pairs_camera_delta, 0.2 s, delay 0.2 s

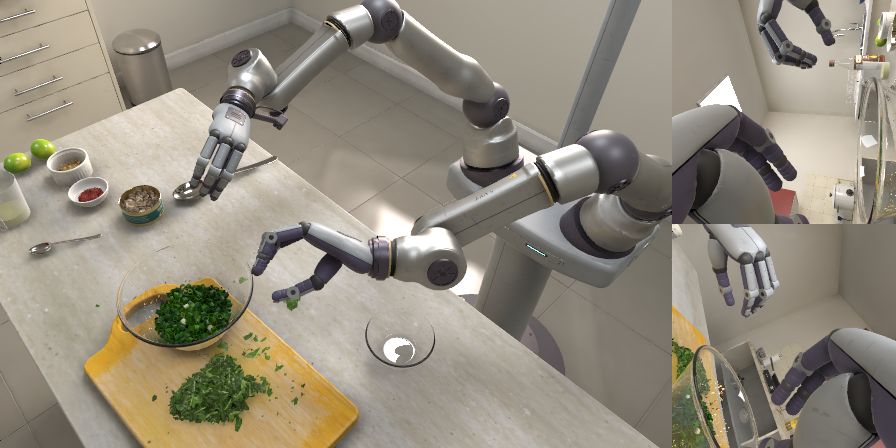R -216 -62 939, -44 89 9, 22 20 -95, 31, tips 17 27 137, 25 75 138, 6 76 138, -14 76 133. L -96 84 803, -81 58 -6, 58 81 -2, 32, tips 16 -27 137, 25 -76 138, 5 -75 138, -14 -77 133. Camera 831, 0 -70 -72

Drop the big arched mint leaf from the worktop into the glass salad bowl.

R: position x=+0 y=+1 z=+0 rotation rx=+0.1 ry=+0.0 rz=-0.1 grip=+14 thumb thumb_x=-1 thumb_y=-17 thumb_z=+2 index index_x=+2 index_y=+18 index_z=+3 middle middle_x=+0 middle_y=-17 middle_z=-11 ring ring_x=+1 ring_y=-12 ring_z=-5 | L: position x=+0 y=+0 z=+0 rotation rx=+0.0 ry=+0.0 rz=-0.1 grip=-1 thumb thumb_x=+0 thumb_y=+0 thumb_z=+0 index index_x=+0 index_y=+0 index_z=+0 middle middle_x=+0 middle_y=+0 middle_z=-1 ring ring_x=+0 ring_y=-1 ring_z=+0
